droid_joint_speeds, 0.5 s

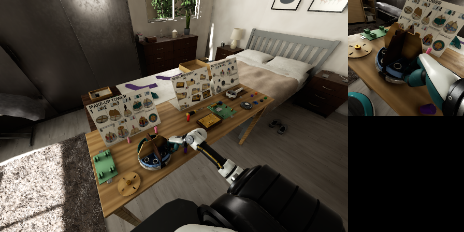R joints -7 32 107 62 -58 -8, 408 -259 64, -4 42 -91, 95 30 9, 0, tips 16 42 124, 17 53 125, 7 45 63, -10 43 56, -22 41 51. Torso joints 433. Base. Head -34 43. Camera 59 -52 741, 60 -41 -68, -56 -83 0

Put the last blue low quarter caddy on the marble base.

[-0.02, -0.08, 0.05, -0.19, 0.01, 0.06, 1.00, 0.000, 0.000, 0.000, 0.000, 0.000, 0.000, 0.000, 0.000, 0.000, 0.000, 0.000, 0.000, 0.000, 0.000, 0.000, 0.000, 0.000, 0.000, 0.000, 0.00, 0.00]
